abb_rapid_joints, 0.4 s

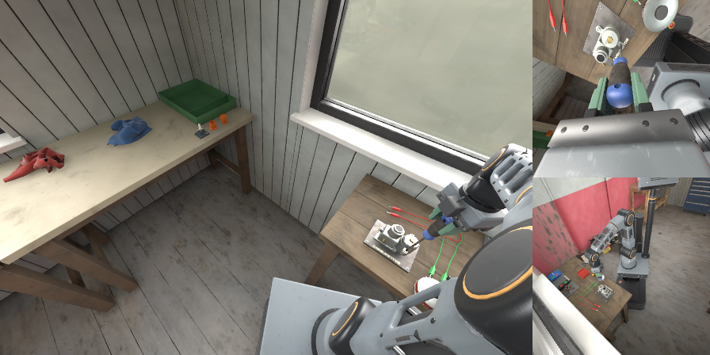R joints 35 -4 118 0 66 -139, 334 -193 1038, 0 0 -100, -97 -24 0, 31. Torso joints 451. Base. Head 12 49. Camera 16 182 1476, 64 14 -75, 21 -98 0
MoveAbsJ [35.1,-4.3,118.2,-0.1,66.2,-138.8], vmax, fine, tool0;
g_MoveTo 30.9;
Set_torso [450.9];
Set_base [0.0,0.0,0.0];
Set_head [11.9,49.0];

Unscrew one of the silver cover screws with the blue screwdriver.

MoveAbsJ [35.3,-5.0,117.7,0.5,67.2,-110.4], vmax, fine, tool0;
g_MoveTo 21.6;
